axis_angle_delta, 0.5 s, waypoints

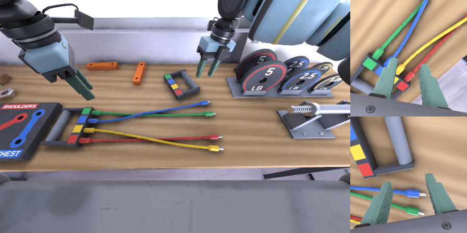R 604 -117 97, -8 18 -98, 38 -90 -20, 48. L 442 234 167, -3 -6 -100, -87 -49 5, 32. Base. Head 0 57. Camera 215 0 392, 54 0 -84, 0 -100 0

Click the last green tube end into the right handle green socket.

right position: 1.8 1.3 -0.7; rotation: 0.00 -0.24 0.97 2.1
left position: -0.7 0.8 -0.4; rotation: 0.10 -0.09 -0.99 26.7
base: 0.0 0.0 0.0
head: -0.1 -0.1
